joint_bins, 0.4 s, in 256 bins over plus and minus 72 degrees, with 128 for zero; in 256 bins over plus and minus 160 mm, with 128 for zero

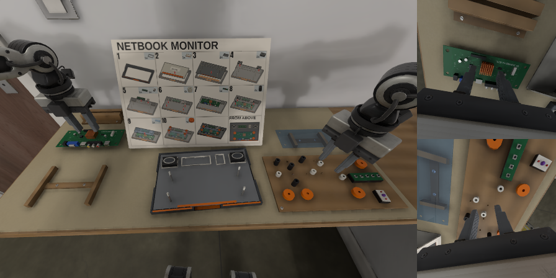R joints 110 67 -117 117 -87 79 -76, 383 -292 910, 0 0 -100, -83 -56 0, 33. L joints 107 64 -118 85 -81 78 25, 469 406 906, 0 0 -100, 9 -100 0, 41. Torso joints 383. Base. Head 4 47. Camera 119 5 1255, 68 5 -73, 7 -100 0

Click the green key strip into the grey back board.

132 149 126 121 125 134 140 76 128 128 128 128 128 128 128 95 128 128 128 128 128 128
